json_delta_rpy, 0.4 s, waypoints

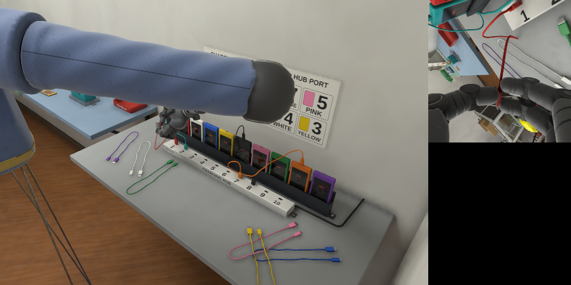R 645 0 1030, -16 78 -61, -52 -59 -62, 0, tips 0 -12 158, 15 10 159, -15 11 160. Base. Camera 39 -950 1661, 58 61 -54, 73 -69 1

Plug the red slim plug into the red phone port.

{"arm": {"position": {"x": 17.3, "y": 21.1, "z": 21.8}, "rotation": {"roll": -0.5, "pitch": 38.0, "yaw": -23.9}, "thumb": {"thumb_x": 0.0, "thumb_y": 9.6, "thumb_z": -5.3}, "index": {"index_x": 0.0, "index_y": -7.7, "index_z": -4.1}, "middle": {"middle_x": 0.0, "middle_y": -9.0, "middle_z": -4.9}}, "base": {"forward": 0.0, "left": -0.1, "turn_left": 0.0}}
